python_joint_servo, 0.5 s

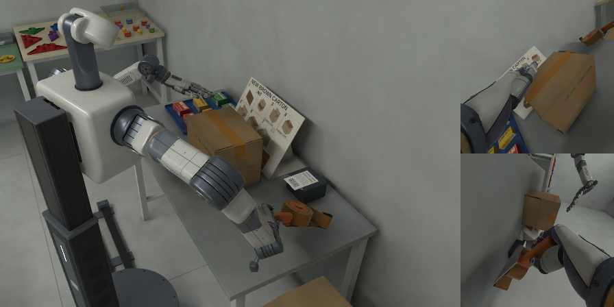R joints 43 107 -106 100 35 54 -43, 330 -510 157, 88 -4 -47, 8 99 7, 16, tips 15 30 124, 24 60 125, 7 61 126, -11 43 56, -22 42 51. L joints 40 38 -35 122 62 -71 12, 490 65 288, 6 -27 -96, -66 72 -24, 30, tips 56 -104 74, 26 -144 97, 5 -154 102, -18 -145 97, -40 -122 85. Torso joints 744. Base. Camera -506 -1063 1154, 60 54 -59, 67 -74 0
right.servo_j([0.751, 1.859, -1.849, 1.750, 0.610, 0.946, -0.759])
right.gripper.move(0.016)
right.move_thumb(0.015, 0.030, 0.124)
right.move_index(0.024, 0.060, 0.125)
right.move_middle(0.007, 0.061, 0.126)
right.move_ring(-0.011, 0.043, 0.056)
right.move_little(-0.022, 0.042, 0.051)
left.servo_j([0.704, 0.663, -0.619, 2.137, 1.079, -1.242, 0.210])
left.gripper.move(0.030)
left.move_thumb(0.056, -0.104, 0.074)
left.move_index(0.026, -0.144, 0.097)
left.move_middle(0.005, -0.154, 0.102)
left.move_ring(-0.018, -0.145, 0.097)
left.move_little(-0.040, -0.122, 0.085)
torso.move(0.744)
base.move(0.000, 0.000, 0.000)

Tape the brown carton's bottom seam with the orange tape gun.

right.servo_j([0.696, 1.714, -1.977, 1.641, 0.665, 0.948, -0.856])
right.gripper.move(0.000)
right.move_thumb(0.021, 0.074, 0.101)
right.move_index(0.021, 0.042, 0.117)
right.move_middle(0.005, 0.038, 0.113)
right.move_little(-0.021, 0.042, 0.051)
left.servo_j([0.704, 0.662, -0.621, 2.134, 1.078, -1.239, 0.204])
left.move_index(0.027, -0.143, 0.097)
left.move_ring(-0.018, -0.145, 0.098)
left.move_little(-0.040, -0.123, 0.085)
